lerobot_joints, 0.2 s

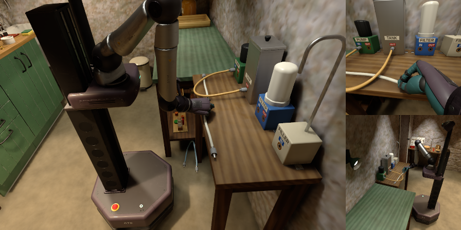R joints 31 56 3 128 -51 -62 40, 458 -11 817, 28 60 -75, 96 -20 20, 0, tips 16 39 125, 22 46 124, 8 59 127, -10 40 62, -21 40 56. Torso joints 680. Base. Camera 333 -790 1402, -3 78 -62, 100 -2 -7
{"j1.pos": 31.2, "j2.pos": 56.3, "j3.pos": 2.7, "j4.pos": 128.4, "j5.pos": -51.2, "j6.pos": -62.5, "j7.pos": 40.1, "grip.pos": 0, "thumb_x.pos": 15.6, "thumb_y.pos": 38.9, "thumb_z.pos": 125.4, "index_x.pos": 21.9, "index_y.pos": 46.3, "index_z.pos": 124.2, "middle_x.pos": 8.2, "middle_y.pos": 58.5, "middle_z.pos": 127.0, "ring_x.pos": -9.8, "ring_y.pos": 40.4, "ring_z.pos": 61.7, "little_x.pos": -20.7, "little_y.pos": 39.6, "little_z.pos": 56.0, "t1.pos": 679.8, "forward.pos": 0.0, "left.pos": 0.0, "turn_left.pos": 0.0}

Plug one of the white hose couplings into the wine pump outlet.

{"j1.pos": 31.6, "j2.pos": 56.1, "j3.pos": 2.6, "j4.pos": 124.3, "j5.pos": -54.0, "j6.pos": -59.8, "j7.pos": 44.1, "grip.pos": 0, "thumb_x.pos": 18.3, "thumb_y.pos": 68.6, "thumb_z.pos": 111.7, "index_x.pos": 19.7, "index_y.pos": 36.6, "index_z.pos": 119.6, "middle_x.pos": 5.2, "middle_y.pos": 40.8, "middle_z.pos": 118.2, "ring_x.pos": -9.8, "ring_y.pos": 40.4, "ring_z.pos": 58.7, "little_x.pos": -20.3, "little_y.pos": 40.3, "little_z.pos": 54.6, "t1.pos": 679.6, "forward.pos": 0.0, "left.pos": 0.0, "turn_left.pos": 0.0}
